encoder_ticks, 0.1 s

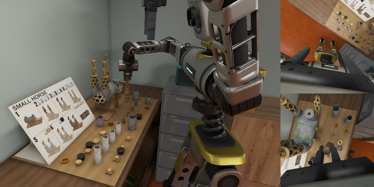R joints 89 87 -88 121 -110 100 115, 345 -451 259, 5 -37 -93, -99 -13 0, 21. L joints 154 22 -100 91 -30 104 -109, 274 56 582, 0 0 -100, 0 -100 0, 110. Torso joints 465. Base. Camera 333 674 648, -6 -92 -40, -100 5 3
3057,3041,1047,3429,799,3185,3353,21,3805,2294,907,3078,1709,3230,810,110,465,0,0,2048

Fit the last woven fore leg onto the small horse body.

3096,3035,1098,3362,824,3243,3268,17,3805,2293,907,3078,1708,3230,810,110,465,0,0,2048
